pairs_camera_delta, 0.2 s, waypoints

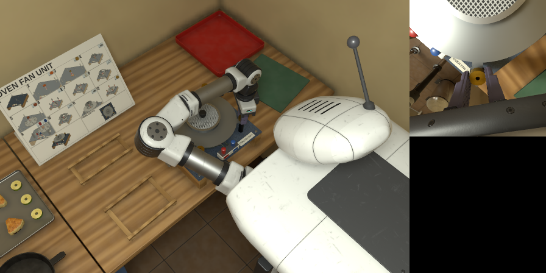R 128 -66 1458, 0 56 83, -21 -81 55, 24. Base. Camera 1311, 0 -56 -83

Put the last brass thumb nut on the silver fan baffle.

position x=+0 y=+0 z=+1 rotation rx=+0.1 ry=+31.4 rz=+46.1 grip=-24 | base forward=+0 left=+0 turn_left=+0.0
